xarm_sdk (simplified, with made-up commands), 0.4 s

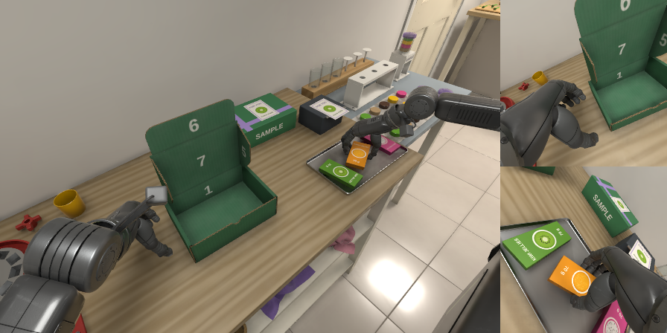R 448 -425 19, 0 0 -100, 91 42 0, 53, tips 15 12 125, 21 80 125, 4 80 125, -12 79 121, -27 88 109. L 503 198 139, -4 -34 -94, -100 9 1, 69, tips 15 -5 124, 21 -89 125, 4 -89 125, -12 -89 121, -27 -87 110. Base. Camera 167 219 585, 57 -43 -70, -63 -77 -4
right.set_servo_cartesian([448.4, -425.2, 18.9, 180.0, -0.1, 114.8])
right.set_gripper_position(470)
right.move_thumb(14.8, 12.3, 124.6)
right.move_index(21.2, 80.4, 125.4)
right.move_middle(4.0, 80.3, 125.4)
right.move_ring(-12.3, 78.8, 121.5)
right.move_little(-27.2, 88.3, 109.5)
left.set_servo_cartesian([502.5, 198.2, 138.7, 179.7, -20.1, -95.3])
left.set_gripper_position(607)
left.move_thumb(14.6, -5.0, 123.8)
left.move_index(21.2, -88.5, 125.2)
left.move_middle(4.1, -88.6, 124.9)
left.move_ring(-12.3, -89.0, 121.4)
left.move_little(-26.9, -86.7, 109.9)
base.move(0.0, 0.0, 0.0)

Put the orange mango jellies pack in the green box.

right.set_servo_cartesian([449.0, -424.0, 43.5, 180.0, -0.1, 114.8])
right.set_gripper_position(317)
right.move_thumb(15.5, 27.4, 122.3)
right.move_index(21.0, 72.1, 124.4)
right.move_middle(4.0, 75.4, 124.4)
right.move_ring(-12.3, 76.8, 121.5)
right.move_little(-27.5, 90.5, 108.9)
left.set_servo_cartesian([502.6, 198.0, 138.6, 179.7, -20.2, -95.3])
left.move_thumb(15.2, -4.5, 123.7)
left.move_index(21.3, -88.7, 125.1)
left.move_middle(4.0, -88.5, 125.0)
left.move_ring(-12.3, -89.6, 121.3)
left.move_little(-27.6, -90.0, 109.3)
